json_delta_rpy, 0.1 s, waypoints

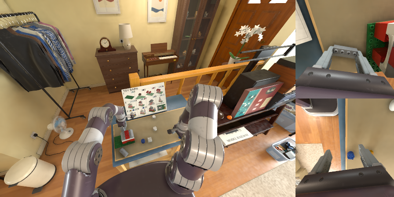R 276 -337 104, 1 0 -100, 99 17 1, 76. L 526 41 32, -1 0 -100, -95 30 1, 63. Base. Camera 22 -26 821, 69 -21 -69, -29 -96 0

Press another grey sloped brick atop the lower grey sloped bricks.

{"right": {"position": {"x": -0.1, "y": -0.1, "z": 0.0}}, "left": {"position": {"x": -0.4, "y": -0.6, "z": 0.4}, "rotation": {"roll": -0.1, "pitch": -0.1, "yaw": -0.8}, "grip": 0.56}, "base": {"forward": 0.0, "left": -0.1, "turn_left": 0.0}}
